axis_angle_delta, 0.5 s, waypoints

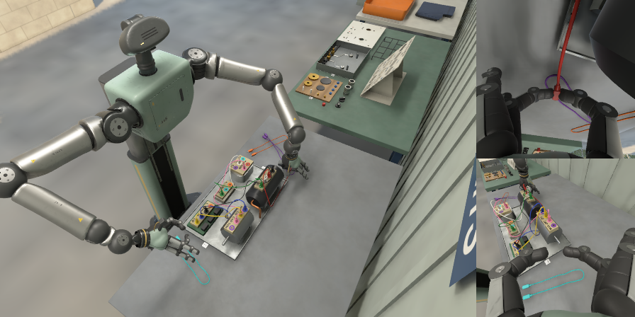R 432 -322 252, 44 75 -49, 87 -50 2, 21, tips 0 -20 129, 23 102 129, 0 18 130, -23 101 130. L 552 311 22, -3 21 -98, -97 -22 -2, 5, tips 0 13 128, 23 -88 140, 0 -9 130, -23 -83 143. Base. Camera 905 -640 1247, -38 54 -75, 84 55 -4

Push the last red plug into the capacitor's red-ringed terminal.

right position: 0.0 0.0 0.0; rotation: 0.71 0.02 -0.71 0.4; gripper: 2.2; thumb: 0.0 0.0 0.0; index: 0.0 0.0 -0.1; middle: 0.0 0.0 0.0; ring: 0.0 0.2 -0.2
left position: 1.2 0.0 2.4; rotation: -0.70 -0.59 -0.41 0.1; gripper: 0.0; thumb: 0.0 -0.7 -0.4; index: 0.0 0.5 0.3; middle: 0.0 1.1 -0.7; ring: 0.0 0.4 0.1
base: 0.0 0.0 0.0
